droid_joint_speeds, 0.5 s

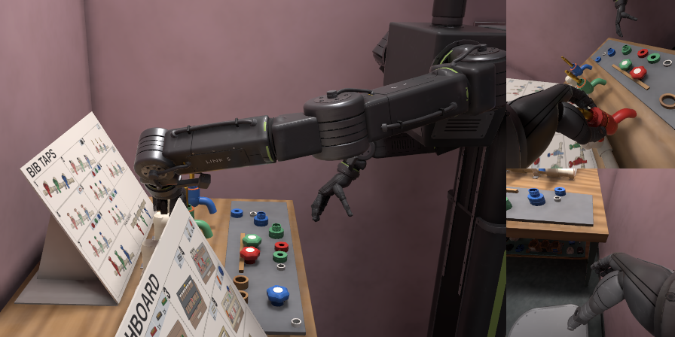R joints -54 2 10 136 24 -55 30, 207 -198 -25, -3 54 -84, 84 -44 -31, 81, tips 13 -10 103, 18 89 104, 3 90 105, -11 90 102, -24 88 86. L joints 79 25 -93 41 127 -74 -90, 614 169 123, 0 1 -100, 12 99 1, 32, tips 17 -17 105, 21 -62 105, 5 -61 105, -9 -35 47, -18 -35 43. Torso joints 759. Camera 573 1099 570, -11 -94 -33, -99 10 3

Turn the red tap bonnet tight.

[0.00, 0.00, 0.00, 0.00, 0.00, 0.00, 0.00, 0.00, 0.000, 0.000, 0.000, 0.000, 0.000, 0.000, 0.000, 0.000, 0.000, 0.000, 0.000, 0.000, 0.000, 0.000, 0.000, 0.59, 0.28, -1.01, 1.09, -0.99, 1.40, 2.86, 0.55, 0.000, 0.006, 0.001, 0.001, -0.007, 0.000, 0.000, -0.002, 0.000, 0.001, 0.001, 0.002, -0.001, 0.000, 0.003, -0.001]
